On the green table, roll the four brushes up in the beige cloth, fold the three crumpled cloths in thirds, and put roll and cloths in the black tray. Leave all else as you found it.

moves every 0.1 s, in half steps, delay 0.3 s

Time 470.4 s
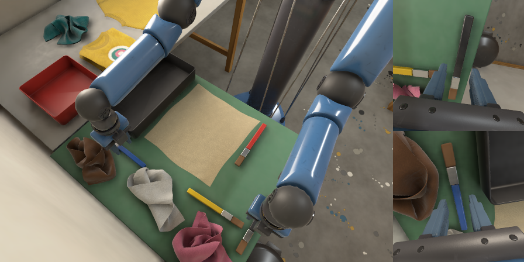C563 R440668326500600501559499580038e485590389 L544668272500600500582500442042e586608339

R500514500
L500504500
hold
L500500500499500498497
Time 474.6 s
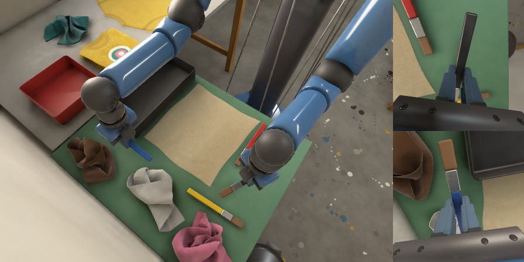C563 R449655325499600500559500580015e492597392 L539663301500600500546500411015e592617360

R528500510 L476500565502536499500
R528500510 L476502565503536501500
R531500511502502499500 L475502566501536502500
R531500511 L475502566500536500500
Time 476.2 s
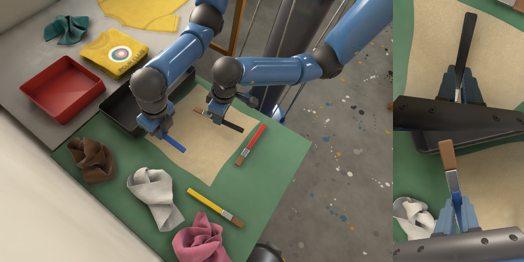C563 R473655332500600501560500580015e506610404 L518666353501600500451500413015e593620376

R515502503 L494516510500508500500
R513504502 L496522509500506500500
R511504503 L496524509500504500500
R510502501 L497520506
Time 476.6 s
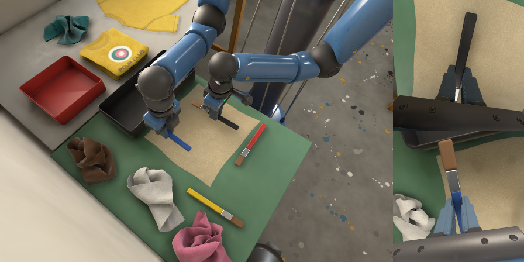C563 R477655333500600500560500580015e508611405 L516667357501600500443500418015e592620377

R507502501 L497516504500502500500
L501510502
hold
hold
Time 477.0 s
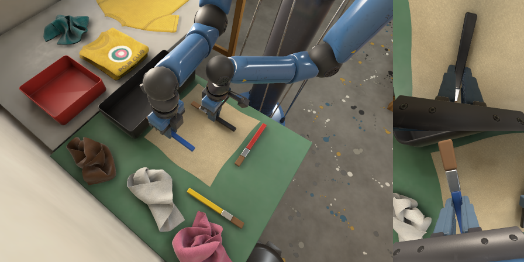C563 R480656334500600501560500580015e509612406 L515672359501600500440500420015e592620377

L500498500
L500498500500500500517
hold
hold
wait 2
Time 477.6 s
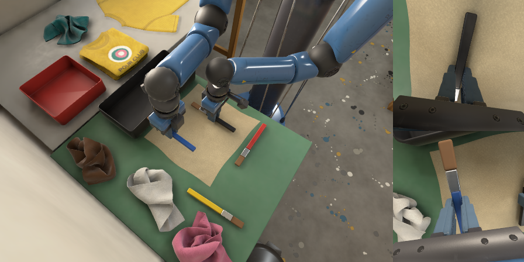C563 R480657334500600501560500580015e510612406 L515674359501600500440501420015e592620377

hold
hold
hold
R501500502 L500486500
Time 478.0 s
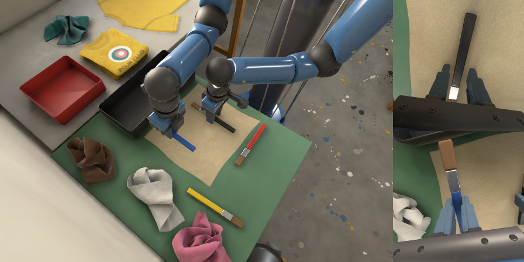C563 R480657334500600501560500580015e509612406 L515674359501600500440501420032e592620377

R504500503 L500472500
R506500506 L500468500
R506498506 L500472500
R506498506 L502480499500498500500
R506500506 L505490497500494500500
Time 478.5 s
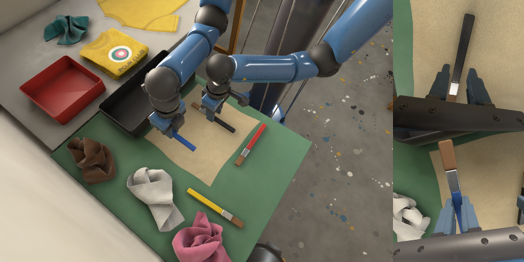C563 R480657334500600500560500580015e510612407 L515670359501600500440500420032e592620377

R508502507 L510494493500488500500
R508500507 L514494488500482500500
R511502508 L518494483500476500500
R513502507 L520496482500472500500
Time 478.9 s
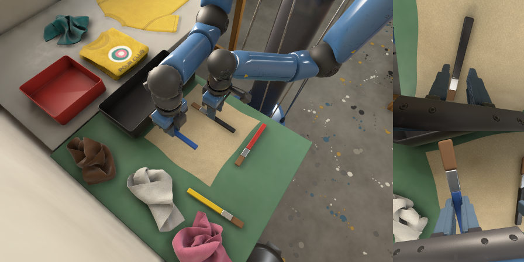C563 R482657336500600501560500580015e510613408 L516666359501600500442500418032e592620377

R513502507 L523496480500468500500
R513502507497502499500 L525496479500464500500
R515504508 L527498478500464500500
R518504508500500500500 L526498477498462501500
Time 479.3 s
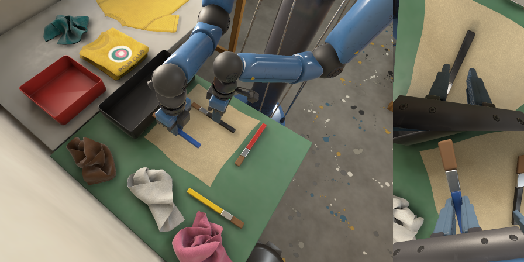C563 R484657337500600501560500580015e512614410 L520665355500600500459500409032e594621377

R518504508 L528498476498462501500
R516504509 L529498478500464500500
R516504509 L525498479500464500500
R517504511 L524500482500466500500
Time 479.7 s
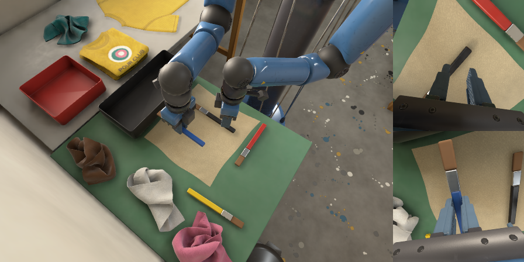C563 R488658339500600500561500580015e514616413 L526665350500600500487500401032e599621377

R517504511 L524500482500468500500
R520504512 L523500483500468500500
R524506514 L524500482500468500500
R525508516 L527500483500468500500
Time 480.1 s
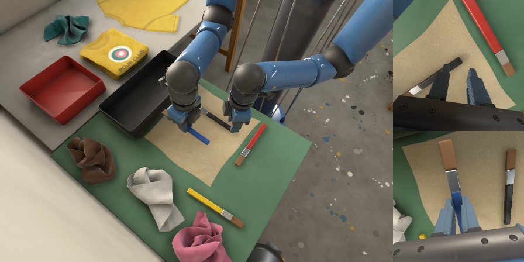C563 R491659341500600500561500580015e515617415 L531664345500600500514500401032e602622378

R527508517 L527502483499466498500
R528508519 L526504481499464498500
R528508519 L526504481500464500500
R529510520 L525504484500466500500
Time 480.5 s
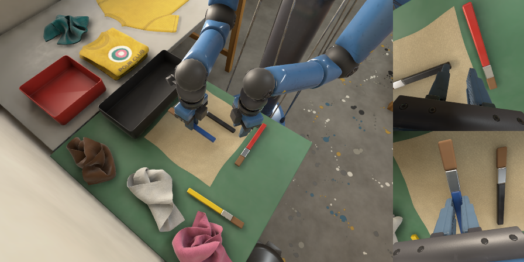C563 R497661344500600500561500580015e518618419 L537665341500600500538500408032e606622378

R529510520 L524504485500468500500
R528510519 L524504485500470500500
R526510518 L520506487500474500500
R523512517 L515506490500476500500
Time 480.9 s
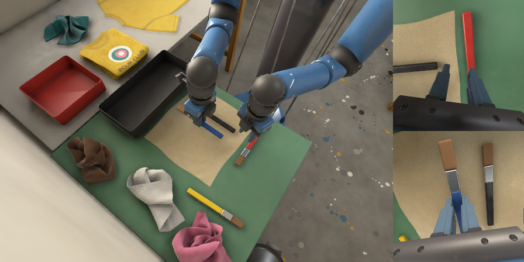C563 R504663349500600500561500580015e521620426 L543666337500600500564500423032e609623380

R520512516 L512506493500482500500
R518512515 L509506495499486498500
R514514513 L504508498499490498500
R513516511 L503510501500494500500
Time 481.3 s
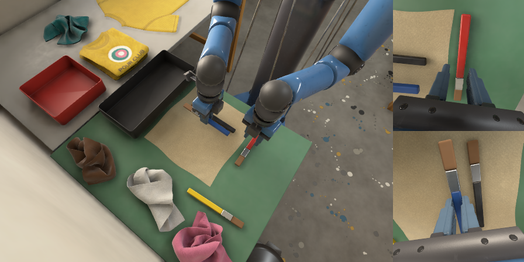C563 R509666353500600500561500579015e523621430 L547667335500600500577501436032e611623381

R509514509 L503510501500496500500
R507512508 L502508499
R505508504 L500504500500498500500
hold
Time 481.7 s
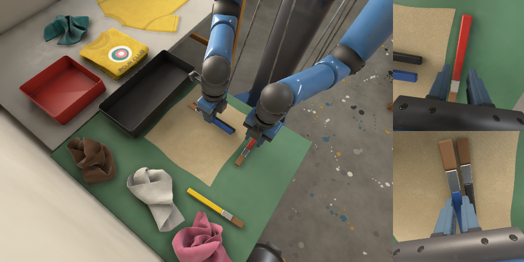C563 R512669355500600500561500580015e523622433 L548669334500600500580500440032e611623381

hold
R498502501 L501510502
R498504501 L501518502
R498506501 L501522502
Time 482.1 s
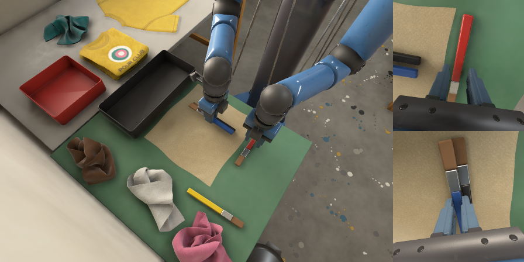C563 R512670356500600500561500579015e524622434 L548670334500600500581500441032e611623381

R498506501 L499520503498502501500
hold
R500500500 L500502500500500500500
hold
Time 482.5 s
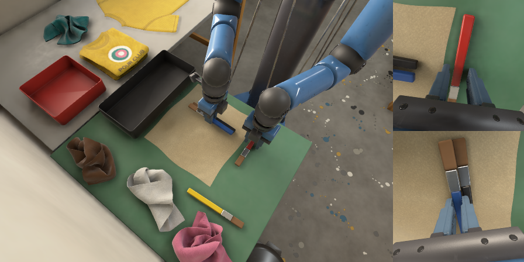C563 R512671356500600500561500580015e524622434 L548674335500600500581500441032e612623382

hold
R500500500500498500511 L500500500500500500496
hold
hold
L500500500500500500496
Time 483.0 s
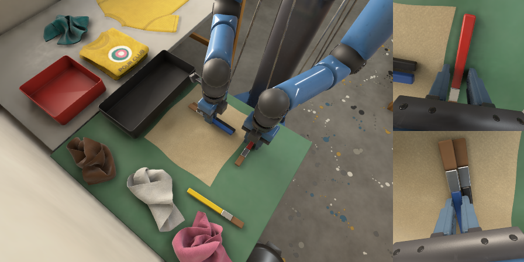C563 R512671356500600500561500580015e524622435 L548675335500600500580500441032e612623382

hold
L500498500500500500496
hold
L500500500500500500496
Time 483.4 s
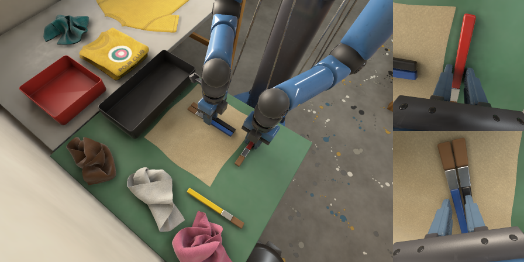C563 R512671356500600500560500580026e524622435 L548675335500600500580500441024e612623382

hold
L500500500500500500496
hold
hold
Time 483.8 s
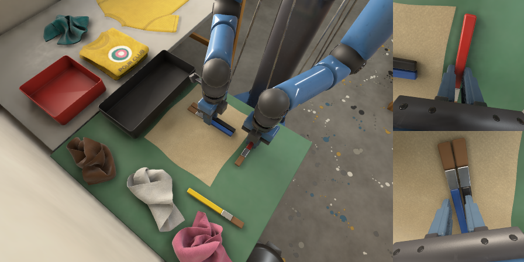C563 R512671356500600500560500580026e524622435 L548675335500600500580500441016e612623382

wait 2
R500486500 L500484500
R498472501 L500470500
R496466505 L501468502
R492468507 L501470502
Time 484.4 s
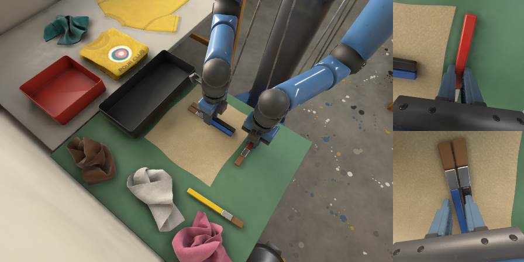C563 R512671356500600500560500580026e524622435 L548675335500600500580500441015e612623382

R489472508 L498476501500504500500
R484474513498500501500 L496484502500510500500
R477478520496500502500 L495488503498518501500
R468478524495502503500 L494490506498524501500
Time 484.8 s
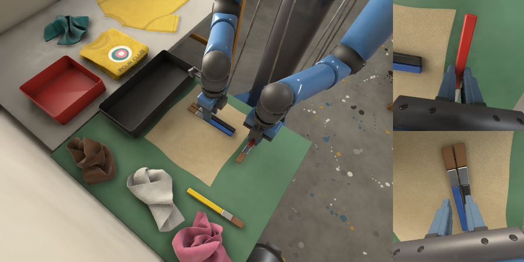C563 R511665357500600500560500580026e523622434 L548668335500600500580500441015e611623381

R463480529496500505500 L491492509498530501500
R463482532496500505500 L489492508498534501500
R463484532494500506500 L487494509498536501500
R463488532494500506500 L487496509498536501500
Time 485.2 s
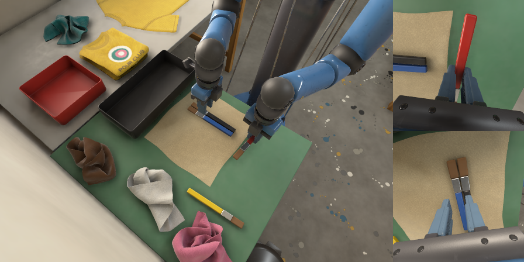C563 R506660361499600497560503580026e523622438 L547665335499600499572500431015e611623381

R467490527496500505500 L485496510498534501500
R471492522497500504500 L485498510498534501500
R475494521496500502500 L483500511500532500500
R479494520496500502500 L481500515500530500500
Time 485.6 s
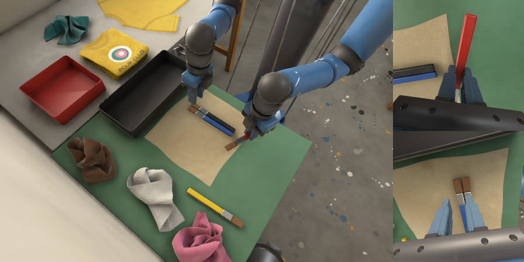C563 R496656368495600492560509579026e525623445 L544664338498600498548499412015e610623381

R482496521497500504500 L477500517499532498500
R482496521497500504500 L477500520499534498500
R482496521496502502500 L475500521502536499500
R481496519496500502500 L471500522502536499500
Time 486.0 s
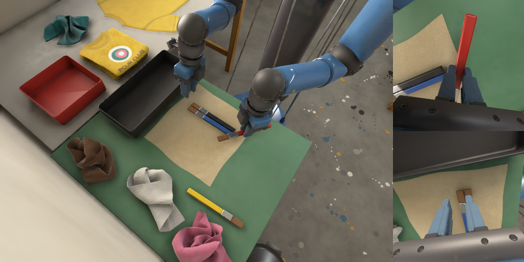C563 R492655372494599490560512579026e526623447 L540664340497600498528499404015e609623380

R484496520497500504500 L469502523502536499500
R484496520497500504500 L468502524500534500500
R485498519 L468502524500534500500
R485498519496500502500 L469502523501534497500
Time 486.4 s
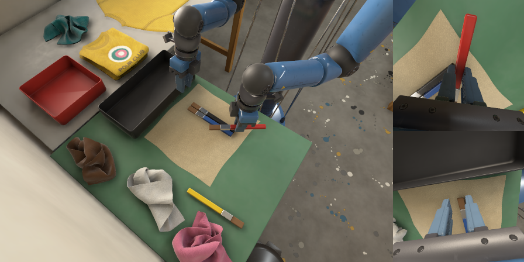C563 R488654377492599487560515579026e528622451 L534664345498600498501498400015e606622379

R487498518 L469502523502532499500
R488498516498500501500 L469502523502530499500
R490498515499500503500 L473502522502528499500
R490498515 L474502519500526500500
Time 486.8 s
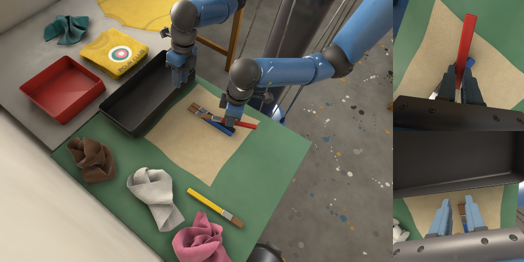C563 R484653381490598485559518578026e530622454 L527665350499600499475499403015e601622378

R491498512498500501500 L477504517500522500500
R491498509 L479502516500518500500
R493498508498500501500 L483502514500514500500
R494500506 L486504512500512500500
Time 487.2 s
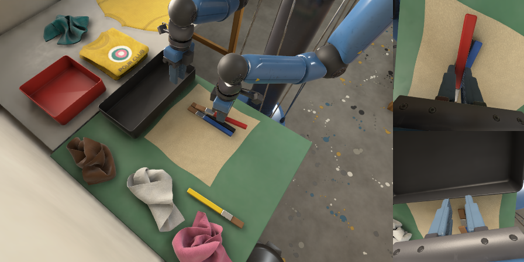C563 R482653385489598484559519578026e532622456 L521665355500600500454500411015e596621377

R496500505 L489508508501510502500
R497500504 L491510505501506502500
R497500504 L493514504500504500500
R496500502 L494514506500504500500
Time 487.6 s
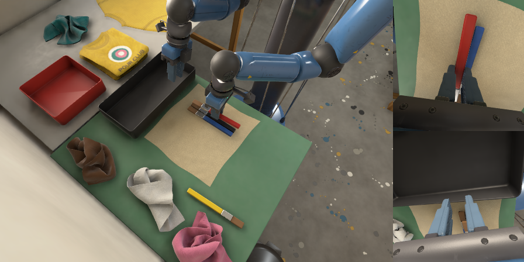C563 R480653387488598483559521578026e533622456 L517667358500600500443500418015e593620377

L496512505500504500500
R498498501 L496510502
L498506501
hold
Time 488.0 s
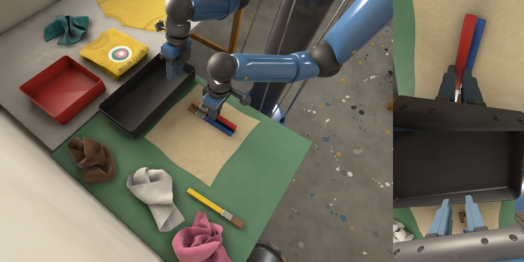C563 R479653387488598483559521578026e534622456 L515669359500600500441500419015e593620377

hold
hold
L500500500500500500515
hold
